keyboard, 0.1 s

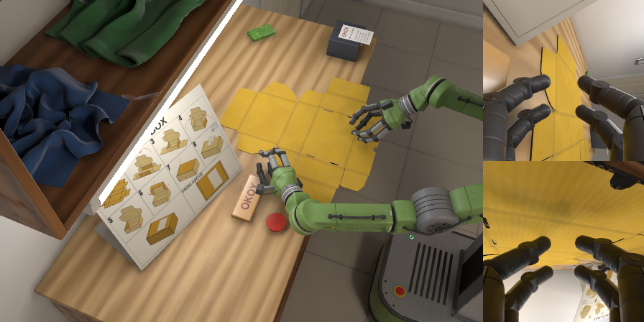R 365 1090 920, -76 65 -1, 1 0 -100, 25, tips 19 -20 146, 18 20 147, -18 20 147, -18 -20 147. L 78 1082 797, -37 24 90, 16 -94 32, 27, tips 19 22 146, 18 -22 146, -18 -22 147, -18 22 147. Base. Camera 1999, 0 81 59, 100 0 0

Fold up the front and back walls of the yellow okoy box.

R> d2 f8 s1
